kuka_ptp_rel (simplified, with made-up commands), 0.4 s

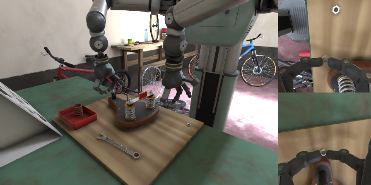R joints 99 57 -120 110 -71 1 -35, 443 -333 58, -9 0 -100, -99 8 9, 7, tips 0 -15 129, 23 90 139, 0 10 130, -23 94 136. L joints 96 7 -111 110 -68 4 7, 369 -20 70, -10 0 -100, 99 -9 -10, 7, tips 0 15 129, 23 -94 136, 0 -10 130, -23 -95 136. Torso joints 763. Base. Camera 891 248 368, -70 -59 -40, -65 76 0

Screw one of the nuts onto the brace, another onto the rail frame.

R: PTP_REL {A1 9.45, A2 -1.42, A3 -1.22, A4 5.45, A5 -2.63, A6 4.09, A7 -5.73}
R: GRIP(0.0)
R: SET_thumb({thumb_x 0.0, thumb_y 1.1, thumb_z -0.9})
R: SET_index({index_x 0.0, index_y -3.2, index_z 2.8})
R: SET_middle({middle_x 0.0, middle_y -2.0, middle_z -0.9})
R: SET_ring({ring_x 0.0, ring_y -7.5, ring_z 4.5})
L: PTP_REL {A1 10.49, A2 -2.40, A3 2.88, A4 0.02, A5 0.16, A6 9.24, A7 -1.08}
L: GRIP(0.0)
L: SET_thumb({thumb_x 0.0, thumb_y -1.0, thumb_z 0.1})
L: SET_index({index_x 0.0, index_y 6.6, index_z 3.6})
L: SET_middle({middle_x 0.0, middle_y 1.0, middle_z 0.1})
L: SET_ring({ring_x 0.0, ring_y 3.9, ring_z 2.4})
SET_torso({t1 -1.1})
